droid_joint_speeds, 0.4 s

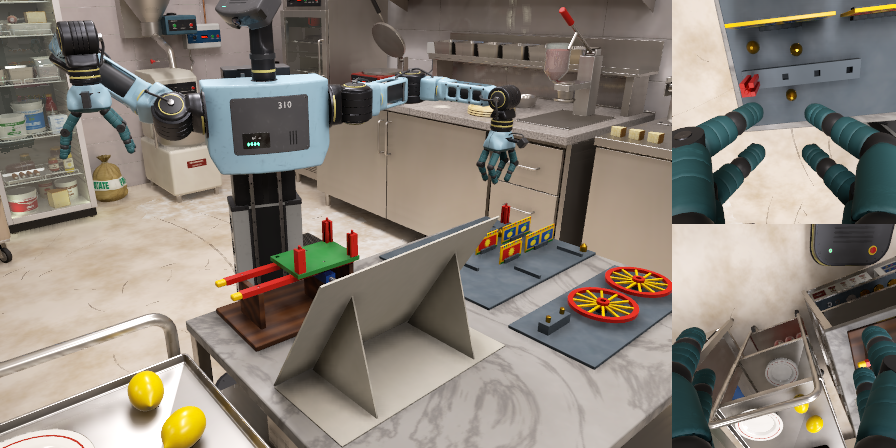R joints 44 132 -20 125 -48 97 104, 262 -394 365, 0 0 -100, 0 100 0, 112, tips 19 -66 131, 19 66 131, -19 66 131, -19 -66 131. L joints 87 131 -88 103 -87 89 -102, 167 626 169, 0 -2 -100, 27 -96 2, 30, tips 18 23 131, 19 -23 131, -19 -23 131, -19 23 131. Torso joints 718. Base. Camera 1523 -227 645, -90 25 -37, 28 96 -2

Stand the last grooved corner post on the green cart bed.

[0.00, 0.00, -0.01, 0.00, 0.00, 0.00, 0.00, 0.00, 0.000, 0.000, 0.000, 0.000, 0.000, 0.000, 0.000, 0.000, 0.000, 0.000, 0.000, 0.000, 0.06, -0.08, -0.40, -0.25, -0.05, -0.36, 0.00, 0.73, 0.000, 0.000, 0.000, 0.000, 0.000, 0.000, 0.000, 0.000, 0.000, 0.000, 0.000, 0.000, 0.001, 0.000, 0.000, 0.000]
